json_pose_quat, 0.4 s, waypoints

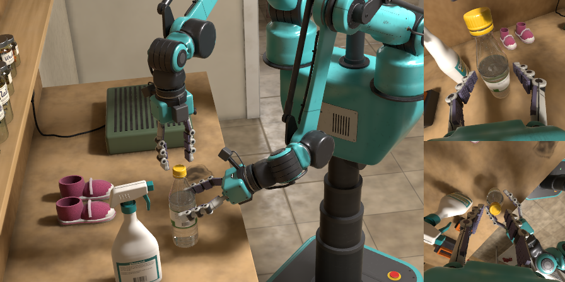R 683 -68 246, 0 -1 -100, -94 35 0, 50. L 675 -55 114, 49 -75 -43, -84 -55 0, 84. Camera 1648 863 1110, -65 -55 -53, -62 78 -5
{"right": {"position": [0.683, -0.068, 0.246], "rotation": [0.004, 0.570, -0.822, 0.004], "gripper": 0.050}, "left": {"position": [0.675, -0.055, 0.114], "rotation": [0.253, 0.745, -0.402, 0.468], "gripper": 0.084}}

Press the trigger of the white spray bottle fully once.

{"right": {"position": [0.723, -0.066, 0.301], "rotation": [0.036, 0.755, -0.646, 0.109]}, "left": {"position": [0.668, 0.008, 0.153], "rotation": [0.257, 0.733, -0.381, 0.501]}}
